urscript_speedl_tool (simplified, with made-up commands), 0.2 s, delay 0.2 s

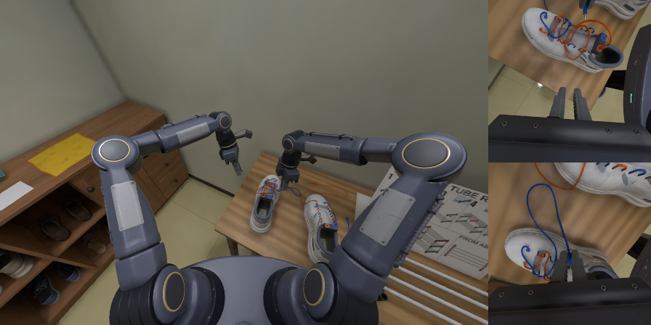R 171 597 386, -3 98 -19, 14 -18 -97, 7. L -22 543 427, 29 91 -29, 0 -31 -95, 13. Base. Head 0 49. Camera 1537, 0 75 66, 100 0 0

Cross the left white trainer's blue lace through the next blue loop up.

right: speedl(in_tool([-0.083, -0.035, 0.023, -0.17, 0.13, 0.17]), a=5)
right: rq_move(255)
left: speedl(in_tool([-0.012, -0.033, 0.123, 0.03, 0.02, 0.02]), a=5)
left: rq_move(226)
set_base([0.000, 0.000, 0.00])
set_head([0.00, 0.00])
